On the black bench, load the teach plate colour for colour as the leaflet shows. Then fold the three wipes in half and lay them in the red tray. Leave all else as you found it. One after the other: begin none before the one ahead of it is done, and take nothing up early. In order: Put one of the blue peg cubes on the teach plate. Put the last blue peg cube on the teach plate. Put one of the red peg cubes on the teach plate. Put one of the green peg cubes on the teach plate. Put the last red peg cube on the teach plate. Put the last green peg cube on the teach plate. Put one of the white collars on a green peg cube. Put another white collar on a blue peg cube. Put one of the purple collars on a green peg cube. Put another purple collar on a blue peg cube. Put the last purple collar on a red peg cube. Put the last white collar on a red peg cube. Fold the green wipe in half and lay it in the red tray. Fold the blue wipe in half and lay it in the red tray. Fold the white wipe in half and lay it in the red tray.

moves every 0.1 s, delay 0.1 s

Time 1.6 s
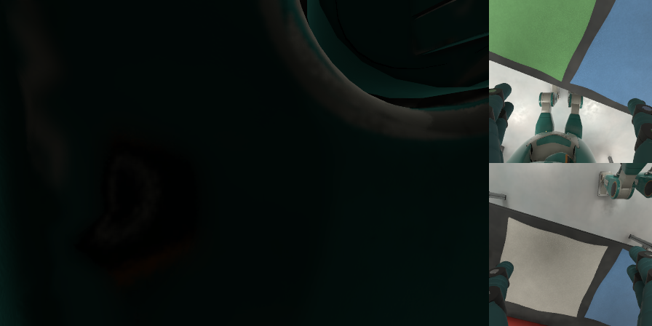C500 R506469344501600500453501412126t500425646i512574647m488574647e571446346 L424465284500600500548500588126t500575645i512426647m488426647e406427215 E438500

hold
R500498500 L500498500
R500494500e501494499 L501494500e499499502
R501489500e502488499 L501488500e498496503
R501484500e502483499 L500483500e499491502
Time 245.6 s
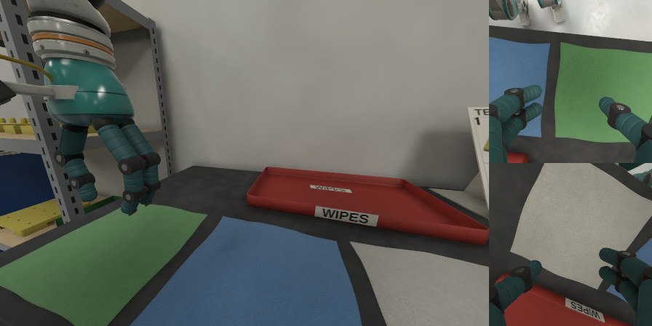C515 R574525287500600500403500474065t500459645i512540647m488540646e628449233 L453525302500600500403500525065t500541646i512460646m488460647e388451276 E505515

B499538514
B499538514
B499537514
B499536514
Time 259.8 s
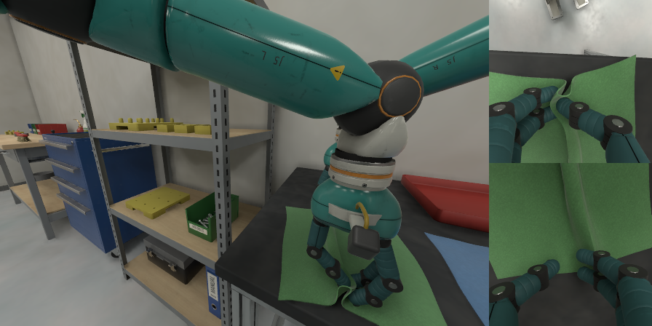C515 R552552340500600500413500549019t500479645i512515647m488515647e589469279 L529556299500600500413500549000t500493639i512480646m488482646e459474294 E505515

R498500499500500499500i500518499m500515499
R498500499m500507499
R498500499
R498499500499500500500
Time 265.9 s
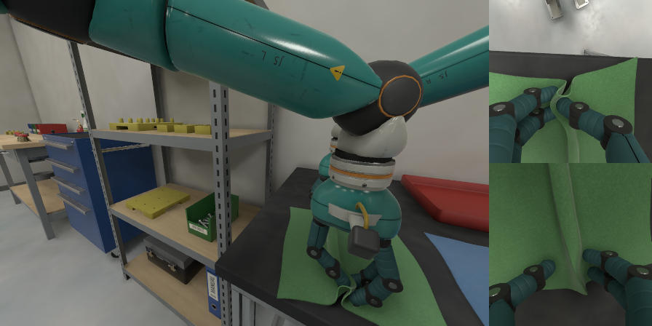C515 R550558339500600501413500549033t500474645i512523646m488527647e587472280 L529556299500600500413500549000t500493639i512480646m488482646e459474294 E505515

Rt500503501i500496500m500495500
Rt500504501
Rt500504500i500495500m500494500
Rt500506500i500495500m500494500
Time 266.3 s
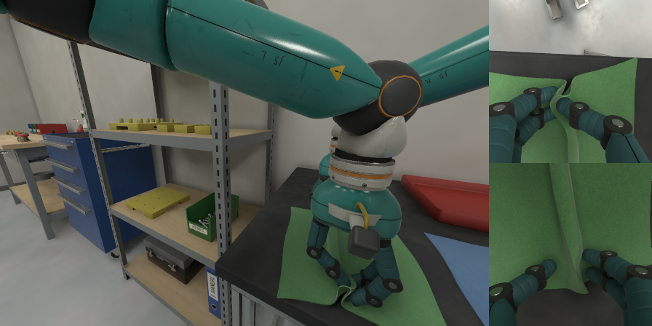C515 R550558339501600501413500549030t500475646i512521647m488525647e587472280 L529556299500600500413500549000t500493639i512480646m488482646e459474294 E505515

R500503500t500506500i500495500m500494500
Rt500505500i500495500m500494500
Rt500506500i500495500m500494500
Rt500506500i500495500m500494500
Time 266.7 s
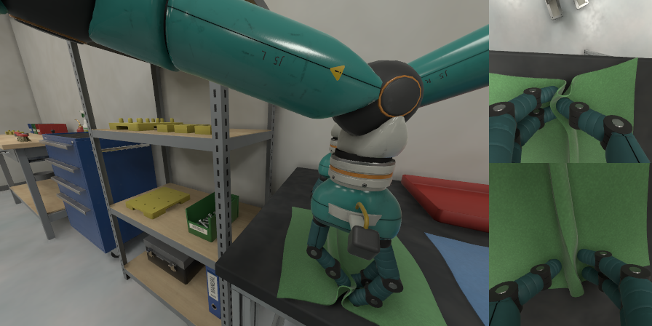C515 R549558339500600501413500549019t500482646i512515647m488520647e587472280 L529556299500600500413500549000t500493639i512480646m488482646e459474294 E505515

Rt500506500i500495500m500498499
Rt500506500i500495500
Rt500506500i500494500
Rt500506500i500494500
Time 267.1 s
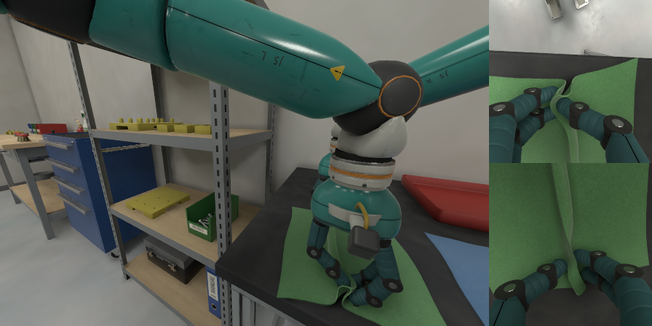C515 R549558339500600501413500549009t500488646i512511647m488520647e587472280 L529556299500600500413500549000t500493639i512480646m488482646e459474294 E505515

Rt500507499i500498499m500499500
Rt500507499
Rt500505499i500497499
Rt500509496i500489497m500493498
